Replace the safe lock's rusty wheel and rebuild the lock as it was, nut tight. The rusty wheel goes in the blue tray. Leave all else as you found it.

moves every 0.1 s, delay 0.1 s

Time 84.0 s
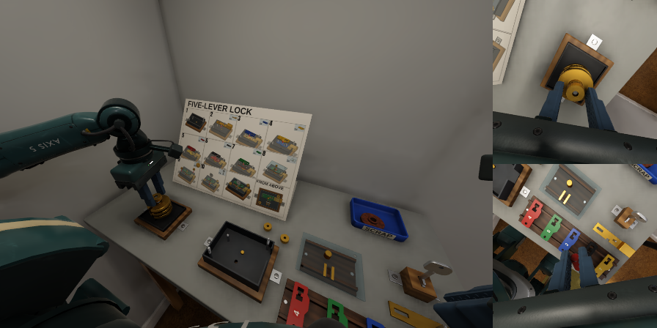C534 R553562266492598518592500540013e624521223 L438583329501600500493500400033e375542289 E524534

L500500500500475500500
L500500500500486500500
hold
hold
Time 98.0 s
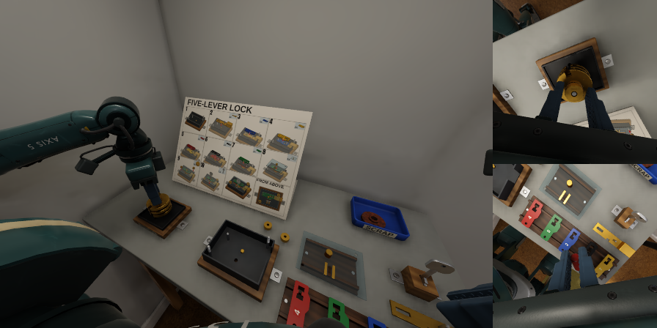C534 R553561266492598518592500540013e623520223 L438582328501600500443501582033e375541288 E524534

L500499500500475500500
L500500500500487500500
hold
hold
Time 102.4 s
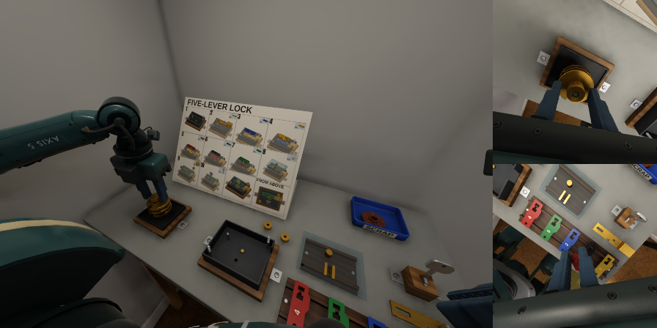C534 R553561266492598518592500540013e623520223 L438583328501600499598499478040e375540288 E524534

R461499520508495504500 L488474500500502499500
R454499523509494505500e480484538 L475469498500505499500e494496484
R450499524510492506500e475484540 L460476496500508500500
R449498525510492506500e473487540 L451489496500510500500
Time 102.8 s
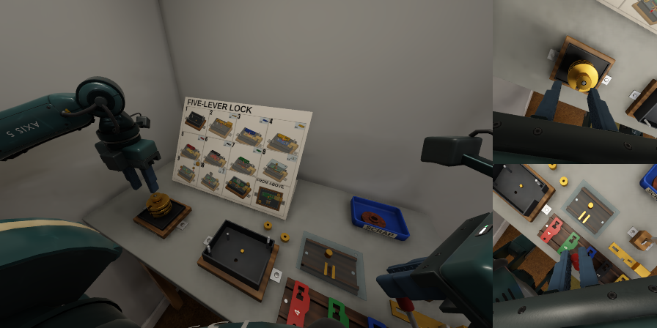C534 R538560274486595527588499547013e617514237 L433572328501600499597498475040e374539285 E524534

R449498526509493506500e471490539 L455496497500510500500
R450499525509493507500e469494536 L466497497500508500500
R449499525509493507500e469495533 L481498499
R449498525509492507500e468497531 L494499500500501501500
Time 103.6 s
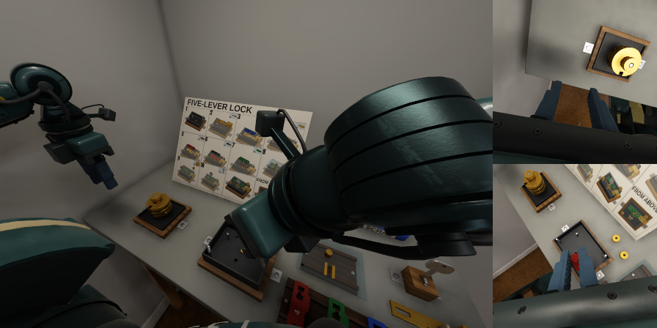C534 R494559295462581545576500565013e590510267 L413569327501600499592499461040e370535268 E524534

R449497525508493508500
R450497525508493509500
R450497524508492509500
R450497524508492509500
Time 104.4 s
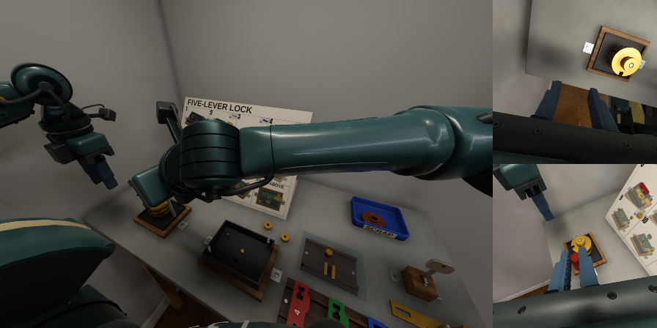C534 R450557316434557549560500580013e561521283 L413569327501600499592499461040e370535268 E524534

R464503518505495507500
R478507512503496505500
R490506507
hold
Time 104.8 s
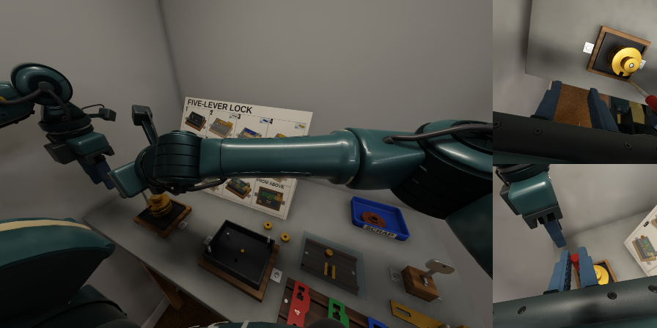C534 R434559323425546547553500585013e550528286 L413569327501600499592499461040e370535268 E524534

hold
hold
R501505500
R501510500501500500500
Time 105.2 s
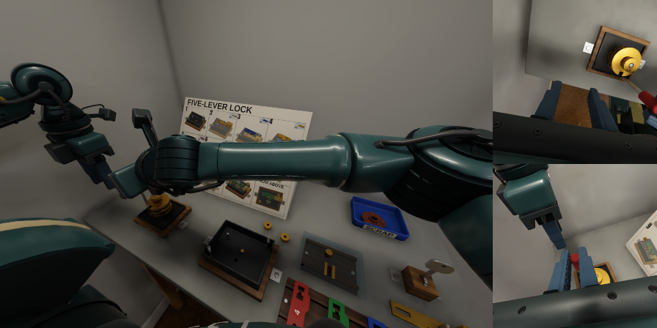C534 R433559324425546547553500585013e549529286 L413569327501600499592499461040e370535268 E524534

R501512501
R501512501
R500515501
R500518500
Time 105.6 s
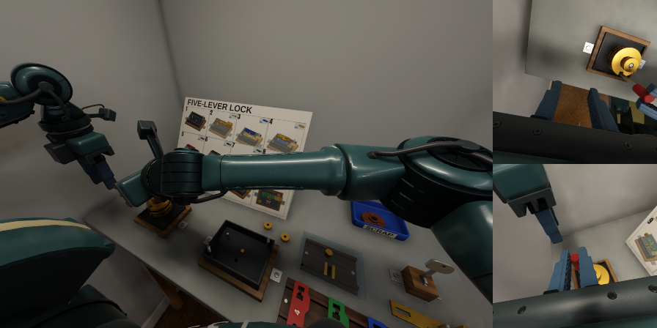C534 R434565324424545547553499585013e549532287 L413569327501600499592499461040e370535268 E524534

R500519500
R500518500
R500516501
R500513501
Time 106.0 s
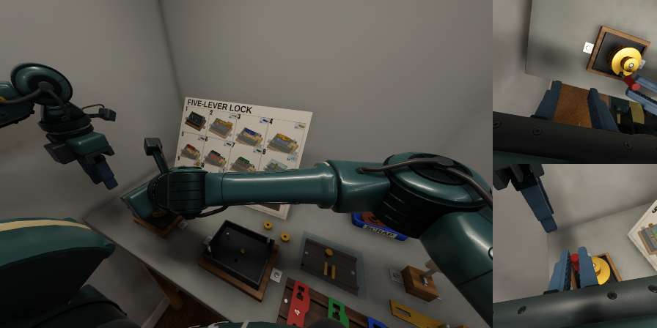C534 R433573324424545547553499585013e549538287 L413569327501600499592499461040e370535268 E524534

R501512500
R501512500500501500500
R501507501
hold
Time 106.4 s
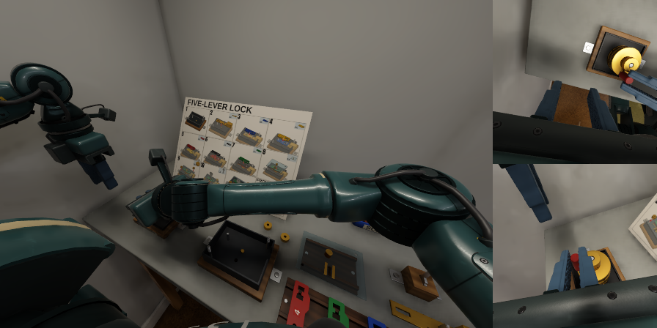C534 R434578324424545548553499585013e549542288 L413569327501600499592499461040e370535268 E524534

hold
hold
R500500500500500500510
R500500500500500500503
R500500500
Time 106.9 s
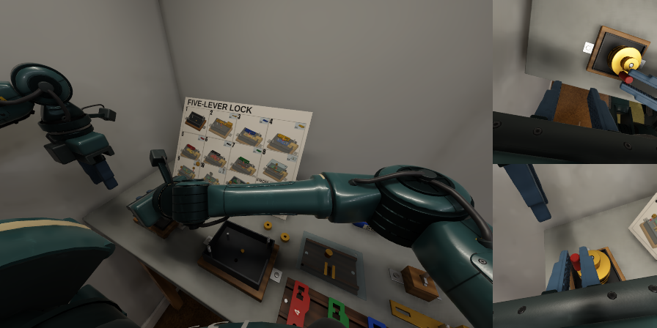C534 R434578324424545547553500585020e549543288 L413569327501600499592499461040e370535268 E524534

hold
R500500500501500500513
hold
hold
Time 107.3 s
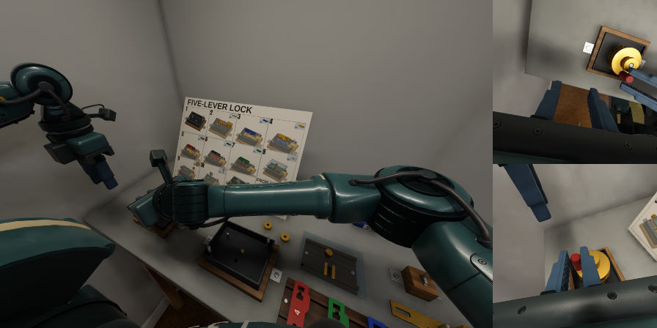C534 R434578324424545548553499585022e549543288 L413569327501600499592499461040e370535268 E524534

hold
R501499499
R505493496
R512485493500500500540
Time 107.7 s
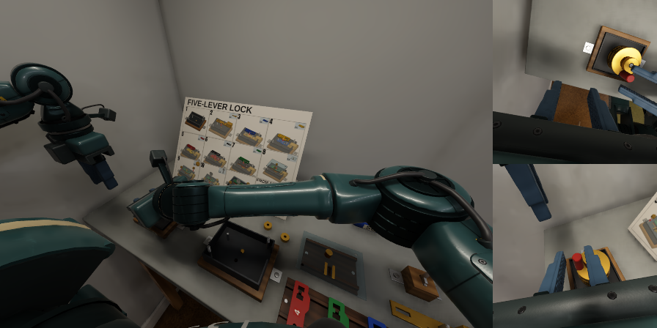C534 R434577323424545548553499585029e550543288 L413569327501600499592499461040e370535268 E524534

R522476487500500499540
R530470482500500500540
R539472479500500500540
R545478477500500500540
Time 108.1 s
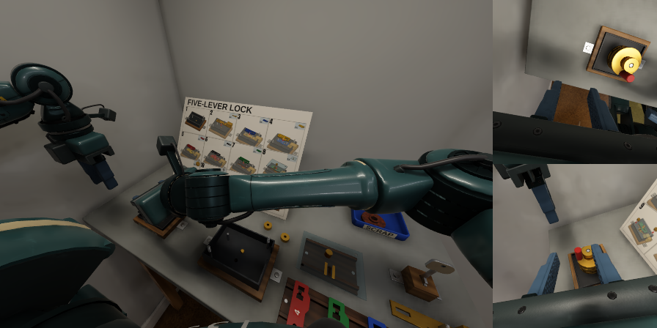C534 R445567317424545548553499585053e559537287 L413569327501600499592499461040e370535268 E524534

R548482476500499500538
R548485476
R541488480
R531491485
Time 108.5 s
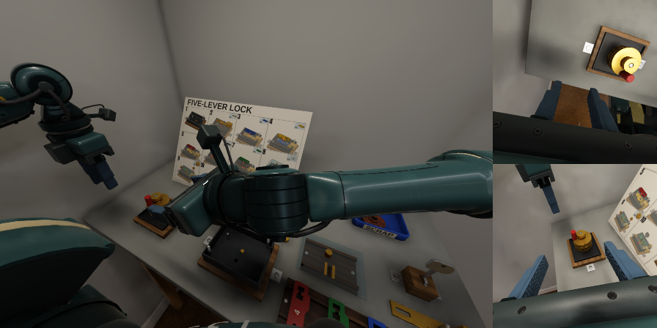C534 R465559307424545548553499585089e579530281 L413569327501600499592499461040e370535268 E524534

R516495492
R505498497
hold
hold
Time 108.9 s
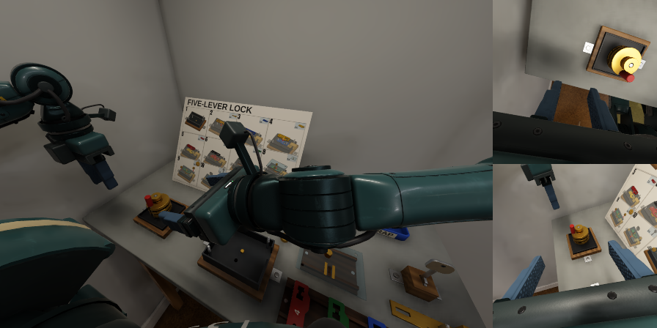C534 R471557304424545547553499585095e588528276 L413569327501600499592499461040e370535268 E524534

hold
hold
hold
hold
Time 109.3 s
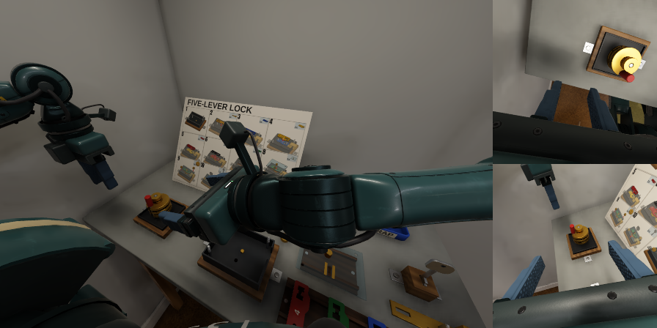C534 R471557304424545547553499585095e588528276 L413569327501600499592499461040e370535268 E524534

hold
hold
hold
hold
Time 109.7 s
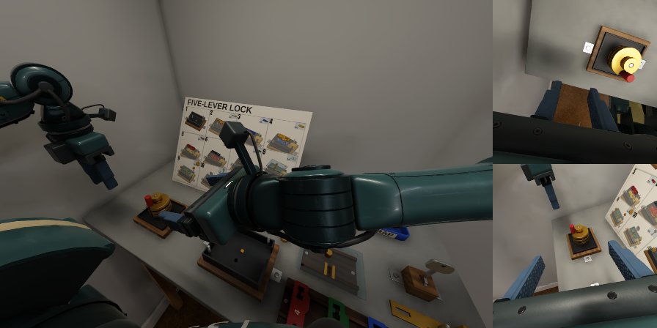C534 R471557304424545547553499585095e588528276 L413569327501600499592499461040e370535268 E524534

done
